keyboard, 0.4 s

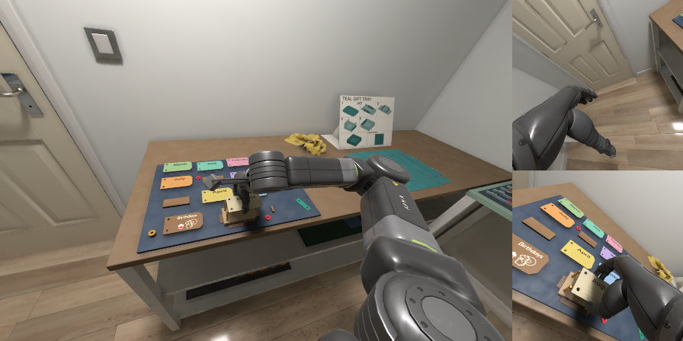R -2 390 347, 0 100 1, -28 -1 96, 53, tips 14 12 124, 24 80 125, 6 80 126, -10 42 56, -22 42 51. L -555 182 -104, 0 100 0, 61 0 -80, 96, tips 15 12 123, 21 -106 124, 4 -106 125, -13 -107 122, -28 -104 102. Base. Head -38 30. Camera 471, 6 61 79, 99 -10 0

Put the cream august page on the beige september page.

R> a10 f6 s3 x15 thumb 1 0 1 L> a1
